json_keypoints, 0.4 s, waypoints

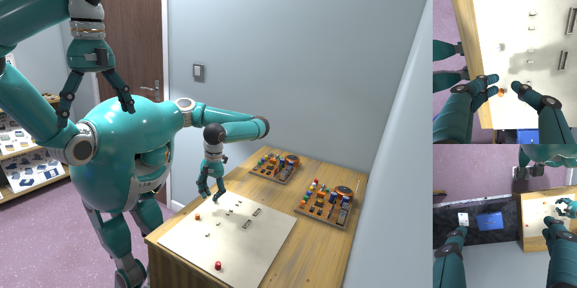R 330 -291 448, 0 0 -100, 0 100 0, 126, tips 0 -75 146, 12 74 147, -12 74 147. L 378 57 82, -1 0 -100, 100 -3 -1, 20, tips 0 19 145, 12 -18 147, -12 -18 147. Base. Camera 850 -575 624, -54 74 -40, 79 61 5
{"right": {"points": [330.1, -290.7, 567.7, 330.1, -363.9, 447.8, 330.3, -217.8, 447.6], "thumb": [0.0, -74.9, 145.6], "index": [11.5, 73.6, 146.7], "middle": [-11.5, 73.6, 146.7]}, "left": {"points": [379.1, 57.2, 201.5, 398.1, 56.3, 81.4, 358.3, 57.7, 81.7], "thumb": [0.0, 19.1, 145.0], "index": [11.5, -17.9, 146.5], "middle": [-11.5, -17.9, 146.7]}, "base": [0.0, 0.0, 0.000]}

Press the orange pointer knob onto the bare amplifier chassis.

{"right": {"points": [329.8, -290.5, 568.1, 329.9, -363.6, 448.0, 330.0, -217.5, 448.1]}, "left": {"points": [369.1, 4.7, 183.1, 388.9, 2.8, 63.1, 348.9, 4.5, 63.2], "thumb": [0.0, 19.2, 145.0], "index": [11.5, -18.5, 146.5], "middle": [-11.5, -17.6, 145.9]}}
